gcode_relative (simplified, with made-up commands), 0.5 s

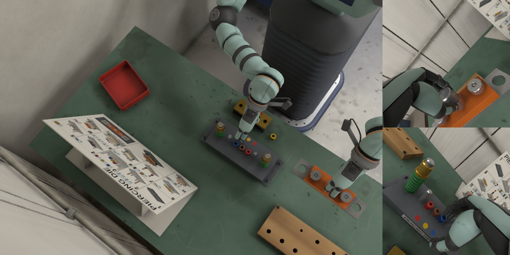R 562 48 76, -1 -1 -100, 100 0 -1, 49, tips 13 9 104, 18 71 106, 3 70 106. L 604 332 243, 8 0 -100, -100 0 -8, 16, tips 12 -25 104, 19 -55 105, 3 -51 105. Base. Camera 957 218 1303, -23 -25 -94, -60 79 -6

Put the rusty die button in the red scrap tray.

T1 G91 G1 X39.2 Y13.7 Z4.4 A-0.1 B0.4 C0.4 S35.8
T1 M100 (thumb) 0.1 4.8 -0.5
T1 M100 (index) 0.0 -3.4 -0.5
T1 M100 (middle) 0.0 -2.9 -0.5
T2 G91 G1 X0.0 Y0.0 Z0.0 A0.0 B0.0 C0.0 S0.5
